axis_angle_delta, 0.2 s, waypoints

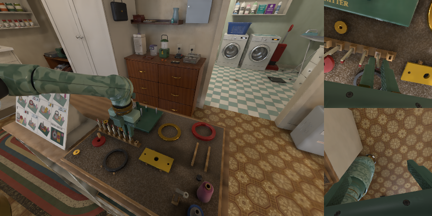R 402 -363 232, -1 0 -100, 0 -100 0, 110. L 455 303 78, 0 0 -100, -1 -100 0, 14. Base. Camera 197 36 469, 73 33 -60, 41 -91 0

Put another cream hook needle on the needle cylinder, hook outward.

right position: 0.0 -0.1 0.0; rotation: -0.11 -0.96 0.26 0.6
left position: 0.0 0.0 -0.3; rotation: -0.83 -0.05 -0.55 0.4; gripper: 0.0
base: 0.0 0.0 0.0
